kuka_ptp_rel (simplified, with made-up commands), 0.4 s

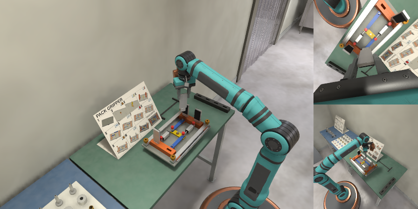R joints 7 -8 86 0 102 29, 553 -62 314, 0 -1 -100, 59 81 -1, 44. Base. Camera -21 850 1130, 50 -59 -63, -77 -63 -2

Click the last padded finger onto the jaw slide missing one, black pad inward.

PTP_REL {A1 -10.91, A2 -2.23, A3 2.17, A4 0.43, A5 0.00, A6 34.88}
GRIP(29.6)
